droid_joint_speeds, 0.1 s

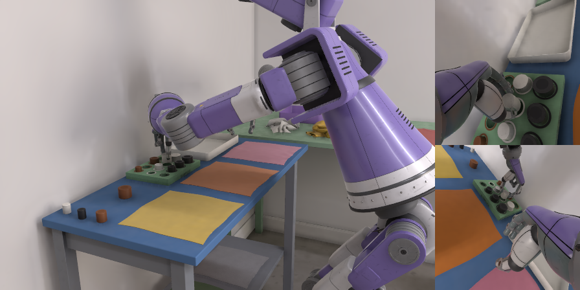R joints 65 76 -45 130 66 -57 20, 433 -221 123, 0 0 -100, 84 54 0, 50, tips 15 15 124, 23 79 125, 6 79 125, -10 40 66. L joints 91 16 -67 70 57 -58 7, 628 -27 62, 0 0 -100, -75 67 0, 27, tips 15 -26 124, 24 -66 125, 7 -68 125, -10 -43 56. Torso joints 412. Base. Camera -226 1071 484, 49 -83 -27, -86 -50 -2

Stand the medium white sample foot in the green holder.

[0.00, 0.00, 0.00, 0.00, 0.00, 0.00, 0.00, 0.48, 0.000, 0.000, 0.000, 0.000, 0.000, 0.000, 0.000, 0.000, 0.000, 0.000, 0.000, 0.000, -0.01, -0.03, 0.00, -0.08, 0.00, 0.04, -0.04, 0.88, 0.000, 0.000, 0.000, 0.000, 0.000, 0.000, 0.000, 0.000, 0.000, 0.000, 0.000, 0.000, 0.000, 0.000, 0.000, 0.00]
